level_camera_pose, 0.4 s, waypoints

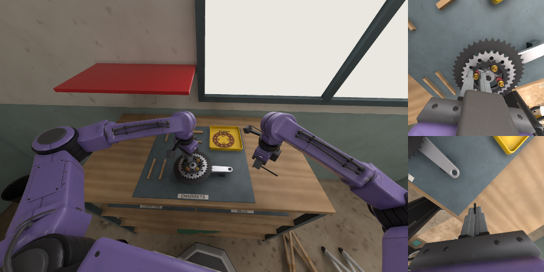R 218 475 301, 0 100 0, 64 0 77, 4. L -72 513 359, 0 100 0, 77 0 -64, 16. Base. Head 13 46. Camera 599, 0 72 70, 100 0 0
R554619325500600500564500577004 L482628340500600500577500436016 B500500500 E500500

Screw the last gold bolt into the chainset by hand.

R554619325500600500564500577000 L482628340500600500593500538016
